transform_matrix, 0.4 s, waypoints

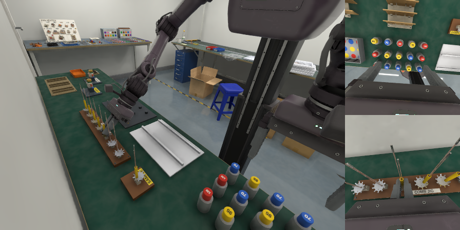R 544 -277 40, 71 0 -70, -1 -100 -1, 7. L 404 241 217, 0 0 -100, 0 -100 0, 110. Base. Camera 673 229 430, -57 -61 -54, -75 65 6
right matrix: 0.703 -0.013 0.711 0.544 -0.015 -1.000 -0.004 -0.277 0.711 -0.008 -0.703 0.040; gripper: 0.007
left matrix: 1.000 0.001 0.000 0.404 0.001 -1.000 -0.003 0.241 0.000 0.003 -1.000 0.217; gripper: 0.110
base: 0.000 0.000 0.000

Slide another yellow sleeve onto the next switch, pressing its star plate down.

right matrix: 0.724 -0.009 0.690 0.538 -0.008 -1.000 -0.005 -0.278 0.690 -0.003 -0.724 0.020; gripper: 0.005
left matrix: 1.000 0.000 -0.002 0.405 0.000 -1.000 -0.001 0.240 -0.002 0.001 -1.000 0.216
